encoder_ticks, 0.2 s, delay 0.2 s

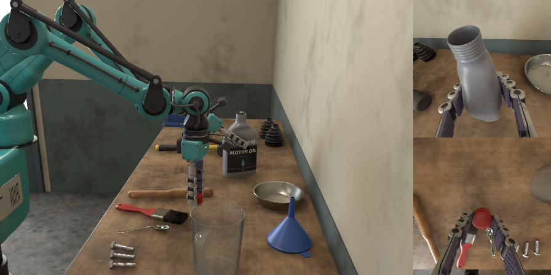R joints -8 53 119 0 90 -160, 697 -85 99, 0 0 -100, -21 -98 0, 38. L joints 0 49 138 -29 42 37, 809 261 142, 74 33 -59, 40 -91 0, 55. Torso joints 237. Camera 800 -1033 561, -8 95 -30, 100 8 1
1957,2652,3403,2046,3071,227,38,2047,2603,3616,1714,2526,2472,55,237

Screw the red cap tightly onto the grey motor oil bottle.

1876,2579,3289,2047,3071,205,0,2060,2495,3748,1882,2471,2254,48,237
